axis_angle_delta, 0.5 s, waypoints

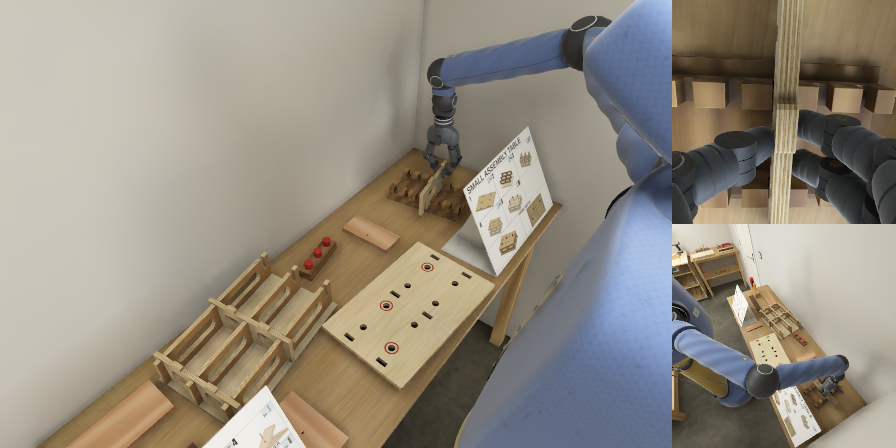R 791 -703 105, -8 -2 -100, -97 -23 8, 8, tips 0 -17 177, 15 14 178, -15 14 178. Base. Camera 45 472 1083, 56 -49 -67, -70 -72 -5

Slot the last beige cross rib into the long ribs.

position: 0.0 -0.1 3.2; gripper: 0.0; thumb: 0.0 2.7 -1.4; index: 0.0 -2.1 -1.0; middle: 0.0 -2.0 -0.9
base: 0.0 0.0 0.0
